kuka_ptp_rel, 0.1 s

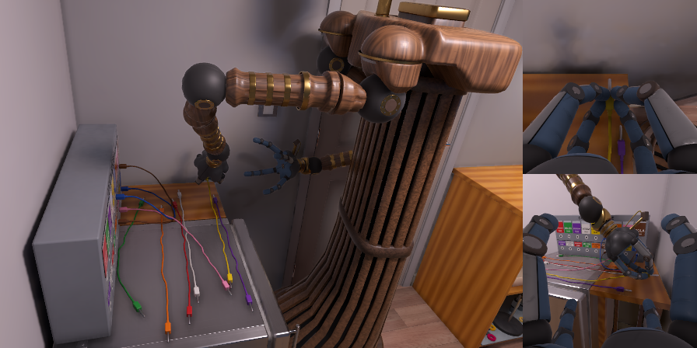R joints 5 -59 10 125 134 -52 3, 318 -182 155, 88 45 17, 44 -59 -68, 195, tips 0 -110 179, 109 0 179, 0 109 179, -109 0 179. L joints 8 94 -136 109 -5 -20 -124, 536 -217 84, 15 -70 -69, -59 -63 50, 15, tips 0 15 177, 13 0 175, 3 -19 177, -19 3 177. Torso joints 445. Base. Camera 485 1170 810, -11 -88 -45, -99 7 10

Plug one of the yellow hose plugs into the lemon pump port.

R: PTP_REL {A1 0.08, A2 0.31, A3 -0.04, A4 -0.68, A5 0.08, A6 -0.31, A7 -0.28}
L: PTP_REL {A1 -0.08, A2 0.75, A3 -0.13, A4 1.13, A5 1.55, A6 -2.97, A7 1.41}
L: GRIP(5.3)
L: SET_thumb({thumb_x 0.0, thumb_y -3.0, thumb_z -2.0})
L: SET_index({index_x -4.1, index_y -0.4, index_z -2.2})
L: SET_middle({middle_x -0.4, middle_y 3.8, middle_z -2.4})
L: SET_ring({ring_x 3.9, ring_y 0.0, ring_z -2.5})
SET_torso({t1 4.3})
